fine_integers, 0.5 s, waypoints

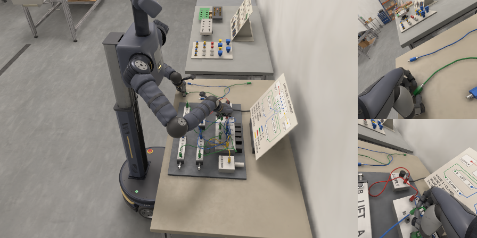R 478 -45 93, -3 11 -99, 71 71 6, 0, tips 18 37 105, 19 56 107, 6 45 63, -10 43 56, -22 42 51. L 207 271 -3, 19 -7 -98, 12 -99 9, 13, tips 17 -27 107, 17 -67 107, 7 -43 74, -10 -41 66, -22 -39 59. Base. Camera 508 -1379 1250, -16 73 -66, 98 17 -4
47836,-4494,9286,-11684,-28368,-1442,0,1804,3703,10534,1880,5560,10708,641,4459,6305,-1003,4314,5629,-2186,4175,5061,20710,27052,-300,30445,1937,2792,1271,1710,-2724,10660,1730,-6652,10746,662,-4338,7375,-1004,-4069,6590,-2175,-3942,5915,0,0,0

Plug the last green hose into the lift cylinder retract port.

47002,-5736,9686,-11695,-28324,-1527,44,1858,4252,10288,1987,5015,10420,642,4464,6293,-1014,4335,5625,-2134,4135,5081,20708,27061,-342,30438,1935,2793,1287,1778,-2699,10610,1757,-6646,10784,662,-4340,7385,-1007,-4064,6558,-2155,-3908,5877,36,7,-4
